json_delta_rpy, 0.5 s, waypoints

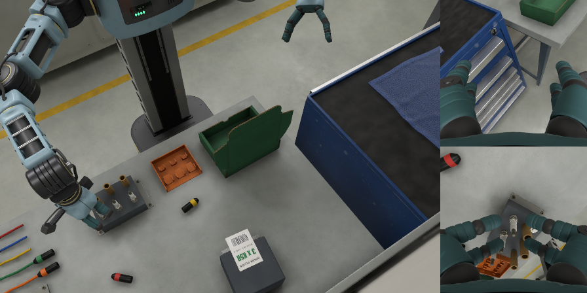R 569 -417 102, 0 0 -100, -86 -50 0, 26, tips 19 -21 109, 19 21 109, -19 22 109, -19 -21 109. L 391 380 140, 63 -49 -60, -73 -65 -22, 112, tips 19 66 131, 19 -66 131, -19 -66 131, -19 66 131. Base. Camera 1015 -265 935, -46 23 -86, 51 86 -5

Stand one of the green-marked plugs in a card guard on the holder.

{"right": {"position": {"x": 0.6, "y": -1.5, "z": -57.9}, "rotation": {"roll": -0.1, "pitch": 0.0, "yaw": 0.0}, "thumb": {"thumb_x": 0.0, "thumb_y": -0.5, "thumb_z": 0.1}, "index": {"index_x": 0.0, "index_y": 0.0, "index_z": 0.1}, "middle": {"middle_x": 0.0, "middle_y": 0.3, "middle_z": 0.1}, "ring": {"ring_x": 0.0, "ring_y": 0.0, "ring_z": 0.1}}, "left": {"position": {"x": 0.3, "y": 0.2, "z": -0.2}}}
